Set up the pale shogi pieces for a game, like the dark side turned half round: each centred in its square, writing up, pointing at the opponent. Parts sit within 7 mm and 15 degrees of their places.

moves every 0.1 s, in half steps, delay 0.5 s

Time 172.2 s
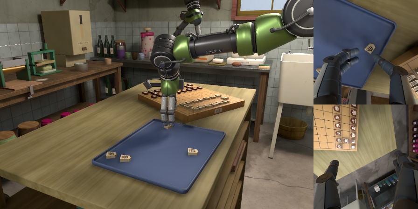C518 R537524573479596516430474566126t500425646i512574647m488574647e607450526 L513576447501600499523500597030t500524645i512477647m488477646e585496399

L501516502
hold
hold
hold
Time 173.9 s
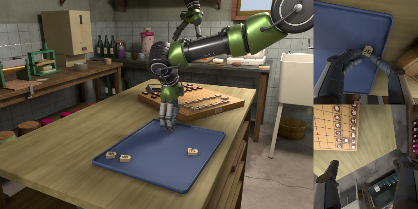C518 R537524573479596515430474566126t500425646i512574647m488574647e607450526 L513581448501600499542501591017t500518645i512484646m488485646e580494401

L508460507
L519454518498500501500t500498500
L535452536497504502500
L549454556495508504500
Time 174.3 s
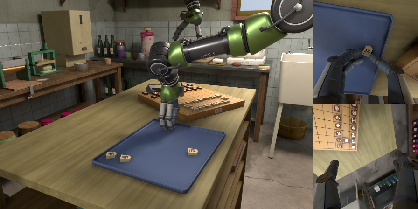C518 R537524573479596516430474566126t500425646i512574647m488574647e607450526 L514581448501600499543500590013t500516645i512484646m488488646e580494402

L566462575496510505500
L578470591495512506500
L591482602495512506500
L594490609495514506500
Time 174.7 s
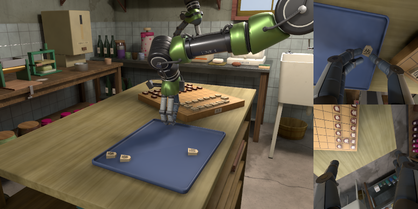C518 R537524573479596516430474566126t500425646i512574647m488574647e607450526 L514576449501600499542501591013t500516645i512484646m488488646e583495401

L600496613496514508500
L600498613496514508500
L600498613496512508500
L598498614496512508500
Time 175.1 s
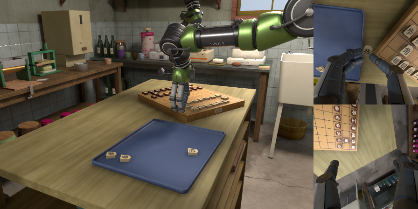C518 R537524573479596516430474566126t500425646i512574647m488574647e607450526 L524570461498600496546505588013t500516646i512484646m488488646e589496402

L598496614498510507500
L600498613498510507500t500497499i500504499
L596496608498508507500t500496499i500505499m500501500
L592496603496506508500
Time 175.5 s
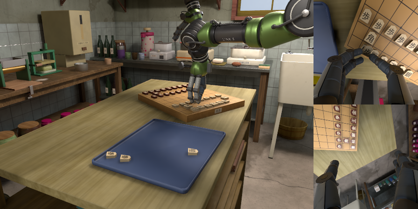C518 R537524573479596516430474566126t500425646i512574647m488574647e607450526 L541568481492599493553510584013t500516646i512484646m488488646e593496406

L581496592498504507500
L568498577498502504500i500506499
L552508556500502503500
L537516540500500503500t500497499i500504499
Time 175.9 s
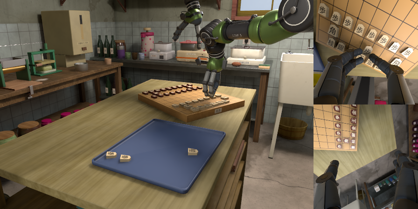C518 R537524573479596516430474566126t500425646i512574647m488574647e607450526 L555568498488599490558515580013t500516646i512484646m488488646e594494416

L521524522t500498499m500499500
L511526512
L504524502t500499500i500503499
L502516499
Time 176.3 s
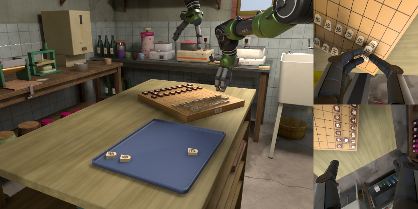C518 R538524573478596515430474566126t500425646i512574647m488574647e607450526 L572568517482598488560520578012t500515645i512484647m488489646e596489430

L500508497t500498499i500504498
Li500504499
Li500503499
Lt500497499i500505499m500501500
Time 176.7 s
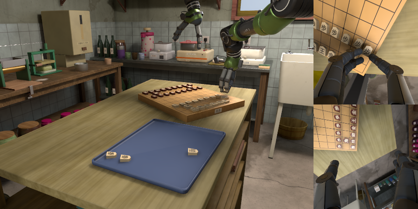C518 R538524573478596515430474566126t500425646i512574647m488574647e607450526 L577571523481597487559522578012t500516645i512484647m488489646e597485437

hold
Li500505498
hold
hold
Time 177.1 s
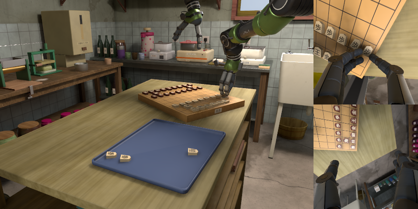C518 R537524573478596515430474566126t500425646i512574647m488574647e607450526 L577574524481597488559521578013t500516645i512484647m488488646e596485438

L499498496
hold
hold
hold
